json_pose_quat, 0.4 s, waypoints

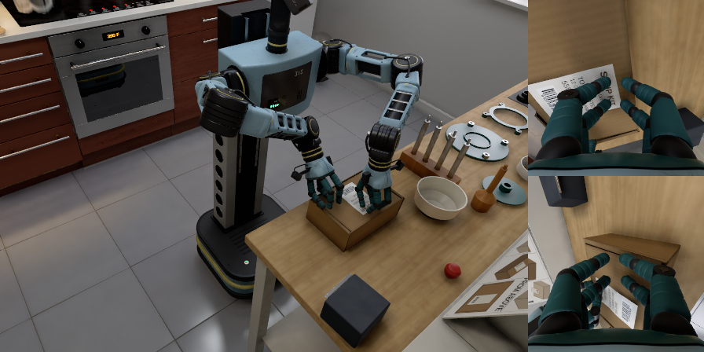R 447 -81 102, 67 1 -74, -74 -3 -67, 12, tips 19 -16 131, 19 12 129, -19 15 130, -19 -16 131. L 521 16 101, 16 -2 -99, 97 -18 16, 12, tips 18 14 131, 19 -14 131, -19 -14 131, -19 14 131. Base. Camera 922 -755 906, -56 48 -67, 60 80 8
{"right": {"position": [0.447, -0.081, 0.102], "rotation": [0.253, -0.671, 0.650, -0.253], "gripper": 0.012, "thumb": [0.019, -0.016, 0.131], "index": [0.019, 0.012, 0.129], "middle": [-0.019, 0.015, 0.130], "ring": [-0.019, -0.016, 0.131]}, "left": {"position": [0.521, 0.016, 0.101], "rotation": [0.060, 0.767, 0.636, 0.053], "gripper": 0.012, "thumb": [0.018, 0.014, 0.131], "index": [0.019, -0.014, 0.131], "middle": [-0.019, -0.014, 0.131], "ring": [-0.019, 0.014, 0.131]}, "base": [0.000, 0.000, 0.000]}

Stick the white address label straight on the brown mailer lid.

{"right": {"position": [0.449, -0.082, 0.100], "rotation": [0.254, -0.670, 0.651, -0.252], "gripper": 0.023, "index": [0.019, 0.024, 0.133], "middle": [-0.019, 0.018, 0.132]}, "left": {"position": [0.526, 0.018, 0.098], "rotation": [0.070, 0.743, 0.662, 0.063], "gripper": 0.018, "index": [0.019, -0.020, 0.133], "middle": [-0.019, -0.018, 0.133]}}
